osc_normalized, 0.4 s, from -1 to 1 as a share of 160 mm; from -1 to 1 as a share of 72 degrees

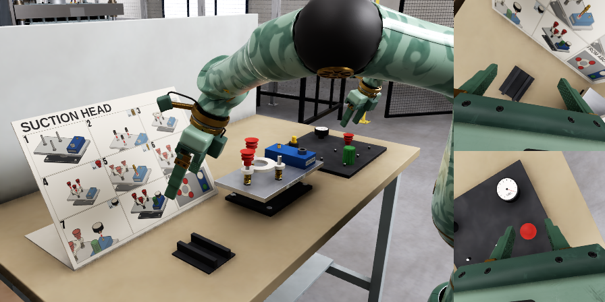R 475 -387 90, 39 -14 -91, -34 -94 -1, 54. L 551 393 153, 37 12 -92, 31 -95 0, 110. Base. Camera 75 951 482, 52 -78 -35, -83 -56 0

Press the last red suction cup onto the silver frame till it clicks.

[-0.004, 0.040, -0.117, 0.000, 0.000, 0.000, 0.02, 0.000, 0.000, 0.000, 0.000, 0.000, 0.000, -1.00, 0.000, 0.000, 0.000]
